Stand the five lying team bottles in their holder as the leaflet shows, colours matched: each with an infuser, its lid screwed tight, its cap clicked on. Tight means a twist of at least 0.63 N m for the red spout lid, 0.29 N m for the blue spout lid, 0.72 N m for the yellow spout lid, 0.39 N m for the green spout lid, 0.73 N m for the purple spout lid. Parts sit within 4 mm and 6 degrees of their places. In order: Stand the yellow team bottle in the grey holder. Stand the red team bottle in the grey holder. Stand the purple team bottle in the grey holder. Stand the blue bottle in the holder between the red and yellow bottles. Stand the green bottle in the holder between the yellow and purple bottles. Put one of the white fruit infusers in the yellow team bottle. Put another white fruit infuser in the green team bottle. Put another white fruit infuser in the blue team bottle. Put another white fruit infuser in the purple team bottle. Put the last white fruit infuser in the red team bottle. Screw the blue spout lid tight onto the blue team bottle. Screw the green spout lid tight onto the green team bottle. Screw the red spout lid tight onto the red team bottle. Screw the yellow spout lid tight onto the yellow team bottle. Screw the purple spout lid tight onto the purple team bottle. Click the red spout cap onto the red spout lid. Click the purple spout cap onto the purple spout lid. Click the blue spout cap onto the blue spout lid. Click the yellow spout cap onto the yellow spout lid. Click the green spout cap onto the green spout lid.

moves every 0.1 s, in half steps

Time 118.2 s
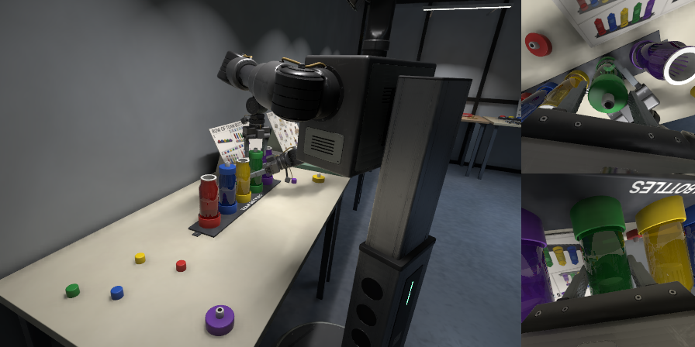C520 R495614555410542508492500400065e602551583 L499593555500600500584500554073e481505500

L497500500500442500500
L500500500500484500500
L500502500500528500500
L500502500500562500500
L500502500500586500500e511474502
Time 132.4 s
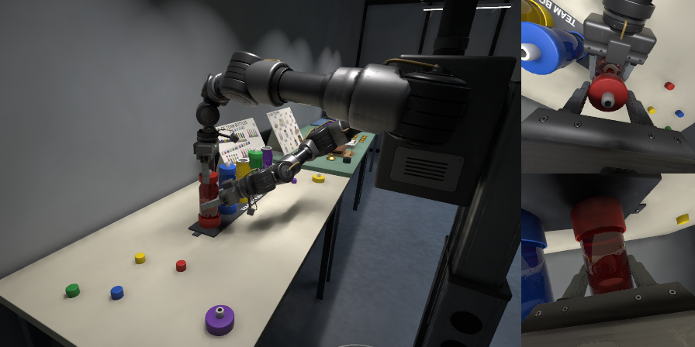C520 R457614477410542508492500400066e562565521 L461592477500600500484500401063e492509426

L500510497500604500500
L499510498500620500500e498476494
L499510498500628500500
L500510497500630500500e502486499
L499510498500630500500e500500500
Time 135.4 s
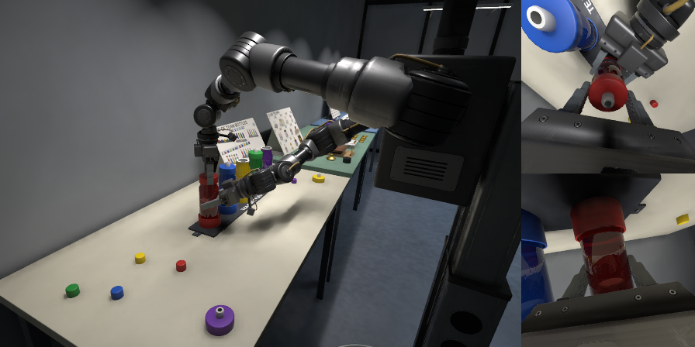C520 R457614477410543508492500400066e562565521 L461593477500600500528500404062e493499426

L500502500499500498511
L500500500499492498500
L502500499500460500500
L500500500500426500500
L500498500500396500500
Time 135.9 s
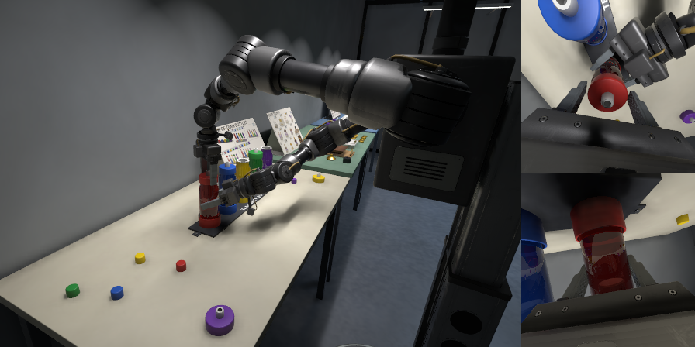C520 R457614477410543507492500400066e562565521 L461593477500600500558500419073e493501426

L500498500500380500500
L500500500500374500500
L500500500500372500500
L500500500500372500500
L500500500500372500500e501512502
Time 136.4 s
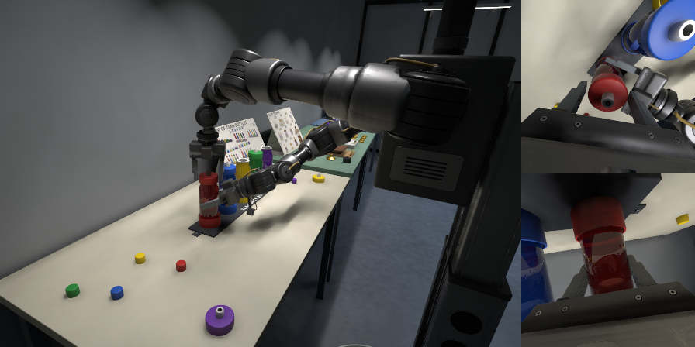C520 R457614477410543507492500400066e562565521 L461593477500600500599500515073e492508426

L499500498500372500500
L499500498500372500500e502502499
L500500497500370500500e501500502
Re500500500 L502500499500374500500e502496503
L503500500500384500500e502498499
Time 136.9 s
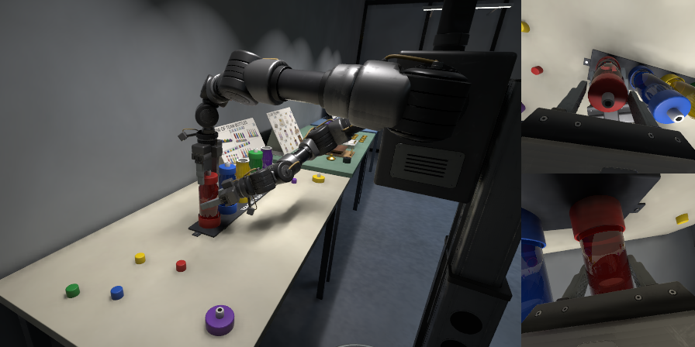C520 R457614477410543507492500400066e562564520 L461593477500600500532500595073e492508426

L502502499500404500472
L498496501500442500500e503496500
L500502500500484500500
L500500500500528500500
L502500499500562500500
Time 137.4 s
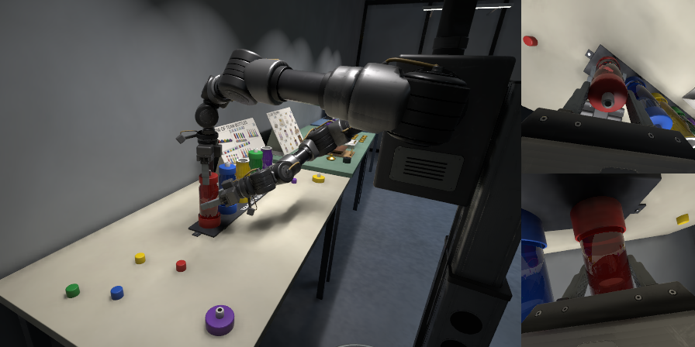C520 R457614477410543508492500400066e562565521 L461593477500600500511500599062e492508426

L500500500500586500500
L500500500500600500500
L500500500500604500500
L502500499500606500500e503486500
L502500499500604500500e500496500
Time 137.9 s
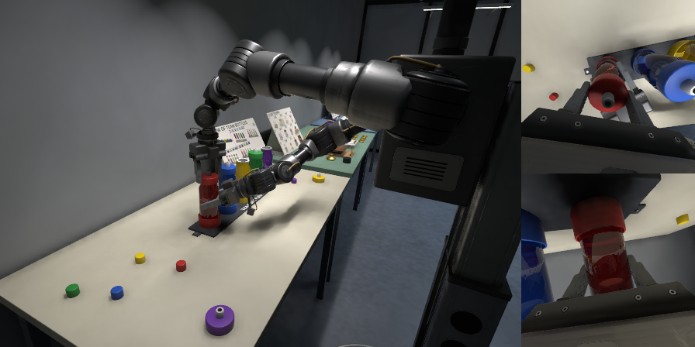C520 R457614477410543508492500400066e562565521 L461593477500600500583500556062e493504426

L502500499500604500500
L500500500500594500500e500500500
L502500499500584500500
L500500500500562500500e501506502
L500500500500544500500
